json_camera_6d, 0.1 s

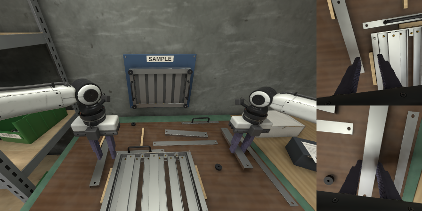R 349 193 556, 0 86 52, 100 1 -2, 34. L -192 184 473, 0 86 52, 100 -3 3, 40. Base. Camera 507, 0 -86 -52
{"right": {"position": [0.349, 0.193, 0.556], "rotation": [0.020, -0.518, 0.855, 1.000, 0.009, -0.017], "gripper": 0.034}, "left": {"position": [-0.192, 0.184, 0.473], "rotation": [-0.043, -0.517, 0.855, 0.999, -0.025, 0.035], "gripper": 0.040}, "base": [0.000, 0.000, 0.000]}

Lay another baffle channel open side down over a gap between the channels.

{"right": {"position": [0.317, 0.176, 0.526], "rotation": [0.016, -0.519, 0.855, 1.000, 0.008, -0.014], "gripper": 0.024}, "left": {"position": [-0.192, 0.184, 0.473], "rotation": [-0.043, -0.518, 0.855, 0.999, -0.025, 0.035], "gripper": 0.040}, "base": [0.000, 0.000, 0.000]}
